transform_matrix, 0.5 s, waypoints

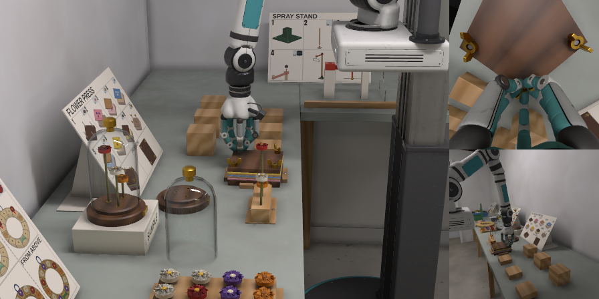R 424 166 70, 1 0 -100, 97 -24 1, 12, tips 0 -12 145, 11 -5 145, 9 12 146, -9 12 146, -12 -5 145. Base. Camera 294 1940 730, 9 -93 -35, -100 -9 -1
matrix: 0.243 0.970 0.007 0.424 0.970 -0.243 -0.002 0.166 0.000 0.008 -1.000 0.070; gripper: 0.012; thumb: 0.000 -0.012 0.145; index: 0.011 -0.005 0.145; middle: 0.009 0.012 0.146; ring: -0.009 0.012 0.146; little: -0.012 -0.005 0.145
base: 0.000 0.000 0.000

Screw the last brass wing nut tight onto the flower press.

matrix: 0.965 0.262 0.003 0.425 0.262 -0.965 -0.002 0.167 0.002 0.003 -1.000 0.069; gripper: 0.000; thumb: 0.000 -0.003 0.140; index: 0.002 0.003 0.139; middle: -0.005 -0.003 0.135; ring: 0.001 -0.006 0.134; little: -0.001 0.006 0.137
